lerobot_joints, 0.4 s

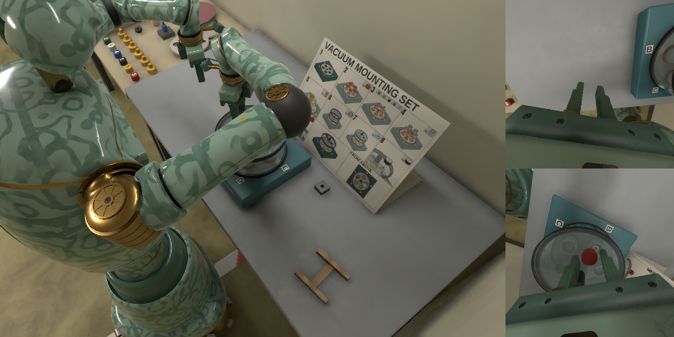R joints 112 10 -102 97 -106 94 -72, 438 14 164, 1 0 -100, 78 62 1, 38. L joints 87 52 -72 120 131 -126 91, 430 225 165, 1 0 -100, -33 -95 -1, 23. Torso joints 297. Base. Camera 122 -597 842, 29 51 -81, 83 -56 -6
{"right_j1.pos": 112.5, "right_j2.pos": 9.7, "right_j3.pos": -102.4, "right_j4.pos": 96.9, "right_j5.pos": -106.4, "right_j6.pos": 93.8, "right_j7.pos": -71.9, "right_grip.pos": 34, "left_j1.pos": 86.6, "left_j2.pos": 52.2, "left_j3.pos": -71.6, "left_j4.pos": 119.8, "left_j5.pos": 131.2, "left_j6.pos": -125.8, "left_j7.pos": 91.3, "left_grip.pos": 21, "t1.pos": 296.6, "forward.pos": 0.0, "left.pos": 0.0, "turn_left.pos": 0.0}

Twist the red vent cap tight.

{"right_j1.pos": 112.5, "right_j2.pos": 9.9, "right_j3.pos": -102.3, "right_j4.pos": 97.2, "right_j5.pos": -106.4, "right_j6.pos": 93.9, "right_j7.pos": -72.0, "right_grip.pos": 14, "left_j1.pos": 86.6, "left_j2.pos": 52.2, "left_j3.pos": -71.7, "left_j4.pos": 119.8, "left_j5.pos": 131.2, "left_j6.pos": -125.8, "left_j7.pos": 91.3, "left_grip.pos": 21, "t1.pos": 296.6, "forward.pos": 0.0, "left.pos": 0.0, "turn_left.pos": 0.0}
